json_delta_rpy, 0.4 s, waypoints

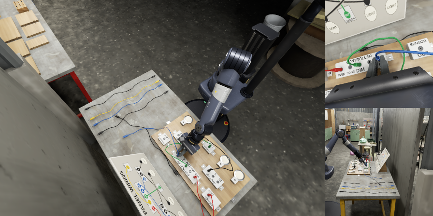R 598 203 72, 57 0 -82, 1 -100 0, 11. Base. Camera 841 326 1008, -32 -39 -87, -80 60 3

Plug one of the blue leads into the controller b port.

{"arm": {"position": {"x": 0.3, "y": 0.0, "z": -11.5}, "grip": 0.00}, "base": {"forward": 0.0, "left": -0.2, "turn_left": 0.0}}
